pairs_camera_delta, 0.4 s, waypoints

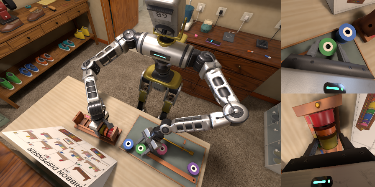R -223 208 775, -6 66 75, -38 68 -63, 69. L 0 304 732, -60 68 42, -46 -72 52, 55. Base. Camera 799, 1 -59 -81

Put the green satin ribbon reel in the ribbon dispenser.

R: position x=+0 y=-1 z=-2 grip=+1 | L: position x=+0 y=-2 z=-2 rotation rx=+0.1 ry=+0.0 rz=+0.0 grip=-9 | base forward=+0 left=+0 turn_left=+0.0
